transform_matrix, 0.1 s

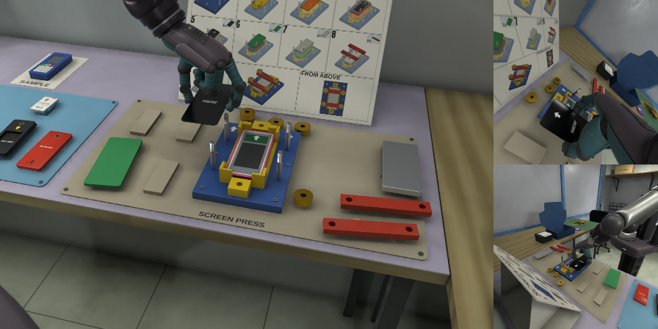R 566 192 103, -2 -2 -100, 50 -86 1, 59, tips 15 10 124, 24 84 125, 7 84 125, -10 41 60, -22 40 54. Camera 105 -317 503, 58 53 -62, 68 -73 2
matrix: 0.864 0.504 -0.019 0.566 0.504 -0.864 -0.018 0.192 -0.025 0.006 -1.000 0.103; gripper: 0.059; thumb: 0.015 0.010 0.124; index: 0.024 0.084 0.125; middle: 0.007 0.084 0.125; ring: -0.010 0.041 0.060; little: -0.022 0.040 0.054

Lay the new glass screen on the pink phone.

matrix: 0.867 0.498 -0.024 0.574 0.497 -0.867 -0.029 0.124 -0.035 0.014 -0.999 0.094; gripper: 0.044; thumb: 0.016 0.015 0.124; index: 0.024 0.081 0.125; middle: 0.007 0.083 0.125; ring: -0.010 0.041 0.061; little: -0.021 0.040 0.054
